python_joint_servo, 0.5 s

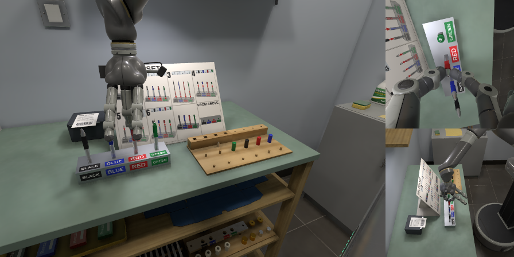R joints 22 53 33 86 -46 64 -147, 664 19 150, -7 5 -100, -86 50 9, 5, tips 0 -19 177, 30 125 157, 0 10 177, -30 125 157. Torso joints 868. Camera 169 194 389, 69 -56 -46, -62 -79 3
arm.servo_j([0.379, 0.917, 0.584, 1.502, -0.810, 1.121, -2.573])
arm.gripper.move(0.005)
arm.move_thumb(0.000, -0.019, 0.177)
arm.move_index(0.030, 0.125, 0.157)
arm.move_middle(0.000, 0.010, 0.177)
arm.move_ring(-0.030, 0.125, 0.157)
torso.move(0.868)

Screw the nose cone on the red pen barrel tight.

arm.servo_j([0.376, 0.914, 0.576, 1.504, -0.795, 1.112, -2.522])
arm.gripper.move(0.000)
arm.move_thumb(0.000, -0.003, 0.171)
arm.move_middle(0.000, -0.005, 0.169)
